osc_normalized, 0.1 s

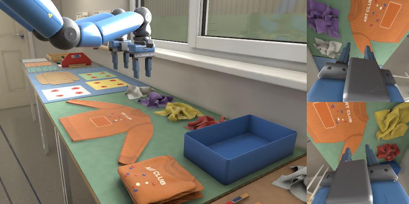R 635 -107 999, 0 0 -100, 100 0 0, 45. L 638 103 1001, 0 0 -100, -100 0 0, 45. Base. Camera 140 -965 1209, 51 80 -32, 84 -54 0

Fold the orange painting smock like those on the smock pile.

[-0.001, 0.000, -0.074, 0.000, 0.000, 0.000, 0.04, 0.000, 0.001, -0.074, 0.000, 0.000, 0.000, 0.04, 0.000, 0.000, 0.000]
